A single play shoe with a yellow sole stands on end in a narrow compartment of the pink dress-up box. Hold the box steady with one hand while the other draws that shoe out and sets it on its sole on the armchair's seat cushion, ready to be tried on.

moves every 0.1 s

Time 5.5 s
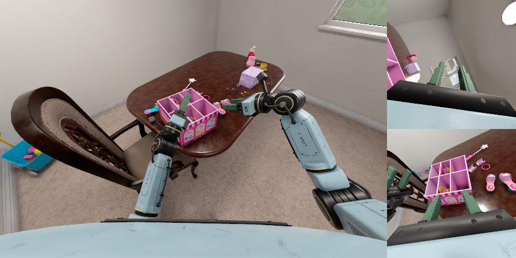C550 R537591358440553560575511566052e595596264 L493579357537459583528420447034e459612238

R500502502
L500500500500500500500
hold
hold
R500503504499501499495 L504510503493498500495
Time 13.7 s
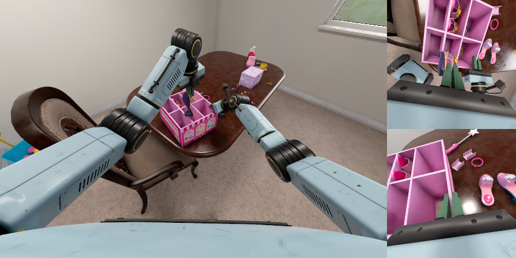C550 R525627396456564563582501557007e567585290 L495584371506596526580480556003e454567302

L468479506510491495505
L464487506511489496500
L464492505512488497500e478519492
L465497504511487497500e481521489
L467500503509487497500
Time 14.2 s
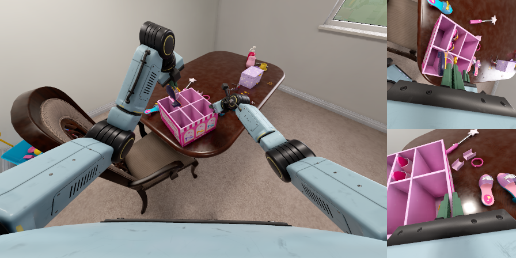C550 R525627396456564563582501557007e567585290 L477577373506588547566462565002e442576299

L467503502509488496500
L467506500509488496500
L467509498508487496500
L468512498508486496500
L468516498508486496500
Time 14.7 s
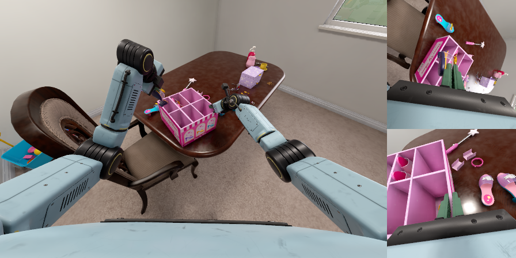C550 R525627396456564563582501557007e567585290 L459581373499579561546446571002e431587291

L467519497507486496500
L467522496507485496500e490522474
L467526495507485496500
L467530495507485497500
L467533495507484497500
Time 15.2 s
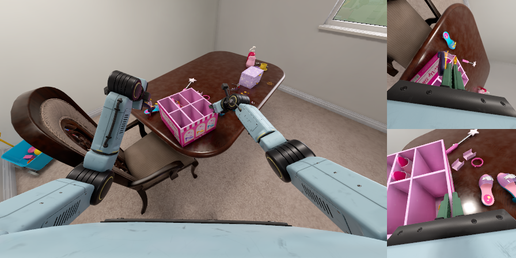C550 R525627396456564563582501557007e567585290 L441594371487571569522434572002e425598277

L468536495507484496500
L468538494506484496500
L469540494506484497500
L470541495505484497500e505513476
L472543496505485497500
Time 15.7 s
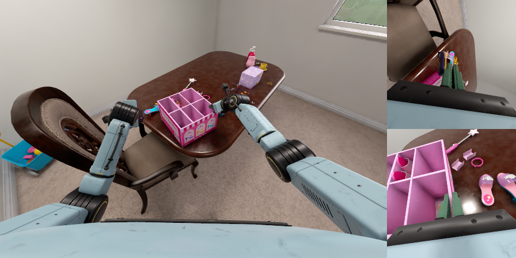C550 R525627396456564563582501557007e567585290 L424614369471565570496425567002e423606262

L474543496504485498500
L477541496504487498500
L480536496504488498500
L485527497502491499500
L491517499501495499500
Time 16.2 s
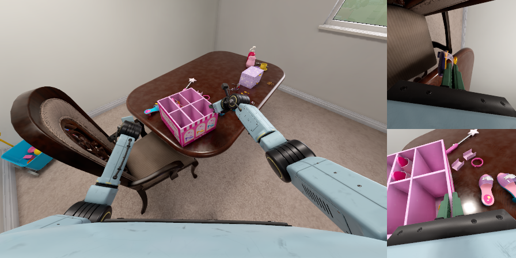C550 R525627396456564563582501557007e567585290 L412635367457561566478422558002e427609256

L496508500
L499503499500499500500
hold
hold
hold
R500500501 L500500500
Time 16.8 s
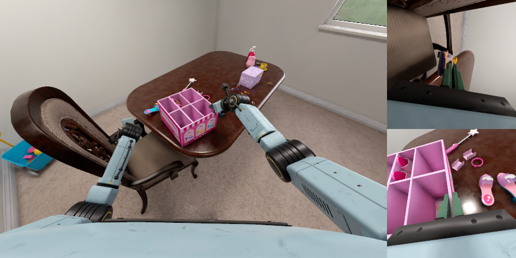C550 R525627396456564563582501557007e567585290 L411637367456561565476422557002e427609256

Re498504499 L500502500
L500505500
Re501508499 L500507500e501508499
Re502510500 L500509500e501511499
R500500500e503513500 L500512500e500513499
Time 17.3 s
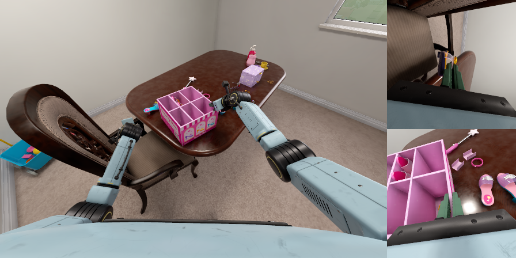C550 R525623396456564563582501557007e567584290 L411637367456561566476422557002e427609256

Re503513500 L500513500e500513500
Re503514500 L500514500e500515500
R499499500e504515501 L500516500e500517500
Re504515501 L500518500e500518500
Re503516502 L500519500e500519500
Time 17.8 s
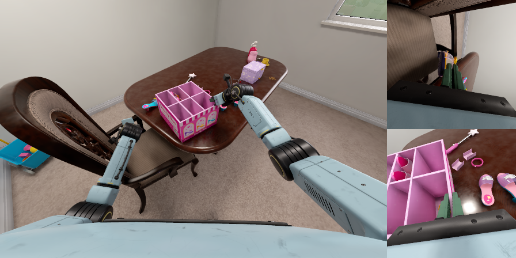C550 R525614396456564563582501557007e569583290 L411637367456561565476422557002e427608256

Re503517502 L500520500e500520500
R500500500e503517503 L500521500e500521500
R500500500e503517503 L500521500e500521500
Re503516503 L500522500e500521499
Re503515503 L500522500e500521499
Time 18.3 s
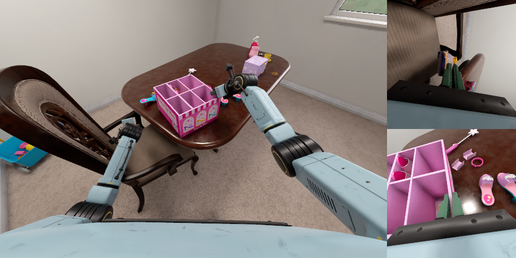C550 R525603396456564563582501557007e570581292 L411637367456561565476422557002e427608256

Re502515504 L500522500e500521499
R500500500e502515504 L500522500e500521499
Re502515504 L500522500e500521499
Re502514504 L500522500e500521499
Re501514504 L500521500e500521499
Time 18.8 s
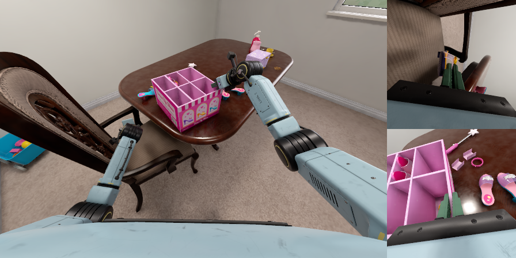C550 R525592396456564563582501557007e571577294 L411638367456561566476422557002e427608256

Re501514504 L500520500e500521500
R500500500e501514505 L500518500e500521500
Re501514505 L500517500e500521500
Re501512504 L500515500e500519500
Re501509503 L500514500e500515500
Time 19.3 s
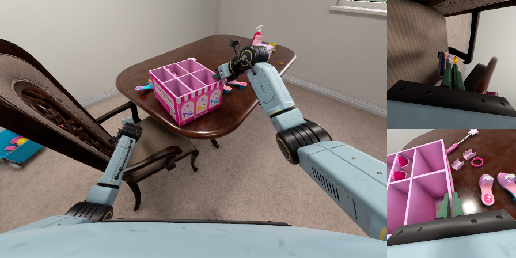C550 R525581396456564563582501557007e572573297 L411636367456561566476422557002e427608256

R500501500e500508502 L500512500e500512500
Re500507502 L500511500e500510500
Re501506501 L500509500e500509499
L500507500e500506499
L500504500e500504499
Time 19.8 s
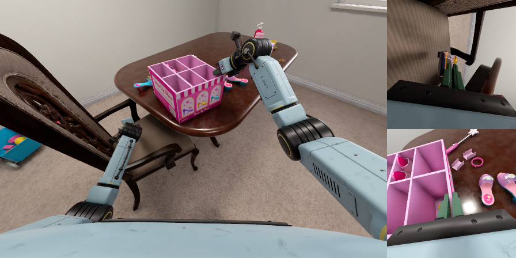C550 R525576396456564563582501557007e572571298 L411637367456561566476422557002e427609256

L500503500
hold
hold
L495505502501497500500
L489512505501494501500
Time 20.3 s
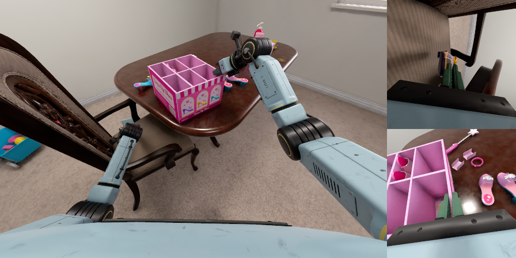C550 R525576396456564563582501557007e572571298 L409638368454561565475421556002e428609257

L483520509502489501500
L478526511502486501500
L478527511502486501500
L480524510502487501500
L483520508501489501500
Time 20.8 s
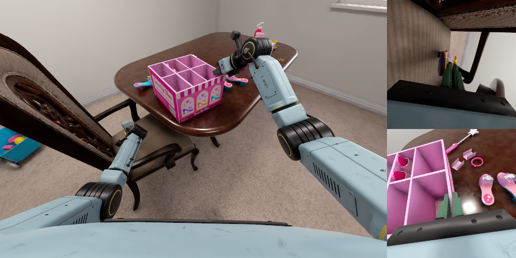C550 R525576396456564563582501557007e572571298 L398651373438558553464419546002e432604269

L485518507501490501500
L488516506501491501500
L491514504501493501500
L497513499500496500500
L502513494499498499500
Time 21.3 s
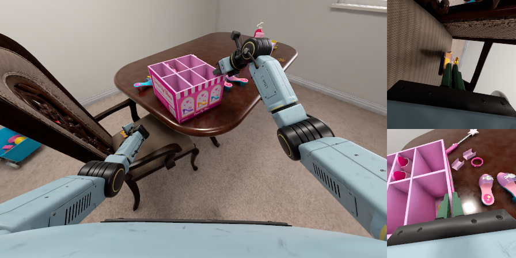C550 R525576396456564563582501557007e572571298 L394658375431556546460418540003e434596282

L506512493499499498500
L508512492498499498500
L507511493
L506509494499500499500
L504507496
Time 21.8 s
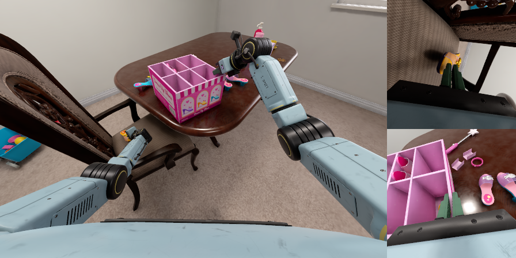C550 R525576396456564563582501557007e572571298 L397664371432558544457419541004e435597281

L502505498499500499510
L500503500
L499502501500500500513
L498501503500500500500
L498502503500500500518
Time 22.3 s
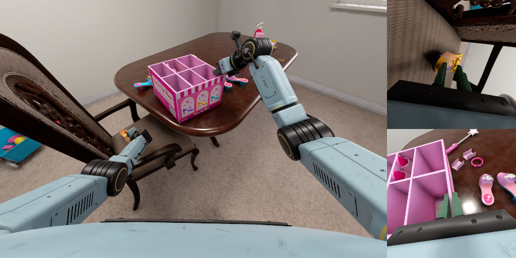C550 R525576396456564563582501557007e572571298 L397666371432559544457420541022e436596282

L498502502
L498502501500500500522
L498501502
L498502502499500500521
hold
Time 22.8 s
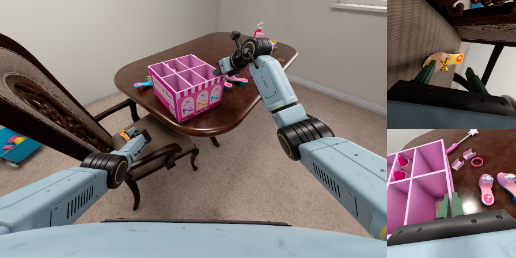C550 R525576396456564563582501557007e572571298 L396667372432559544457420542075e436592286

hold
hold
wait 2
R499501500501500499533 L502499500
L504496498
R500500500 L506492496
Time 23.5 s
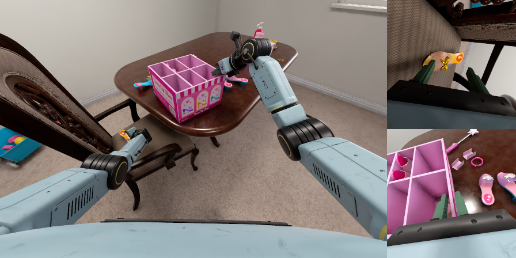C550 R525576396457564563582500557027e572572298 L397666372432559543457420542075e436593285

R501497499 L508487495500500499500
R503494496 L509480495499500498500
R506490492 L508475495498500497500
R509485487 L507470496496500497500
R511480485 L507467497496500496500
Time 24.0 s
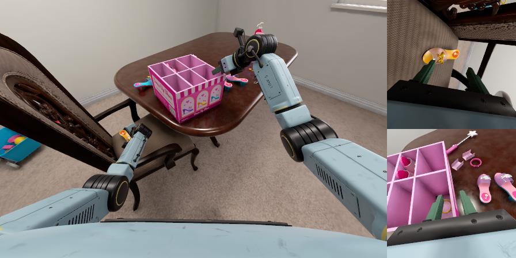C550 R527573394457564563582499557040e575572297 L401656370435563542454423544075e437602273

R512475483 L507467497496500496500
R513472482 L506470497496500496500
R512471482 L504477498497499497500
R512472484 L503485499498499498500
R509478488 L501493500
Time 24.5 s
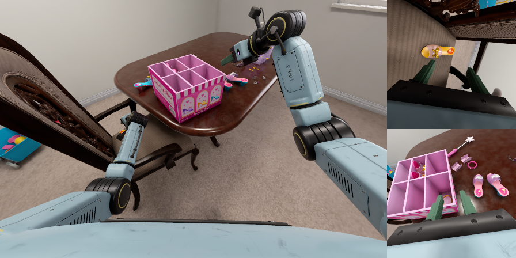C550 R533559385457564564582499557040e582569297 L404641368439570538449429549075e438603272

R506486492 L500498500
R502494496e499499501
hold
R500500500
hold
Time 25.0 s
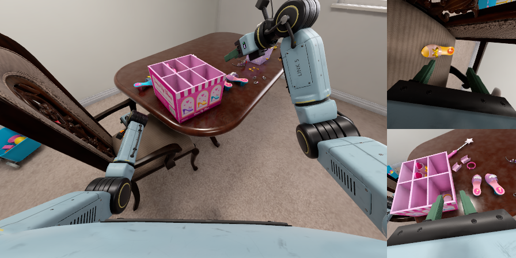C550 R535553381457564563582499557040e583568297 L404640368439570537449430549075e439603272

hold
hold
hold
hold
hold
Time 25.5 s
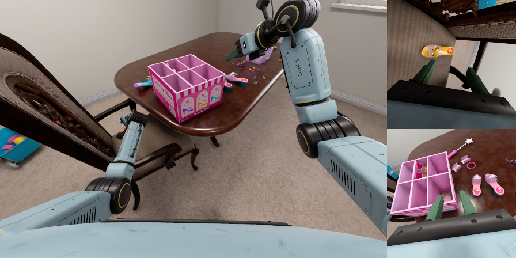C550 R536553382457564563582499557040e583568297 L404640368439570537449430549075e439603272

hold
hold
hold
hold
hold
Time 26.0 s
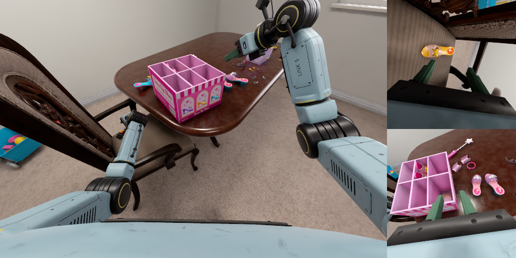C550 R536553382457564563582499557040e583568297 L404640368439570537449430549075e439603272

done
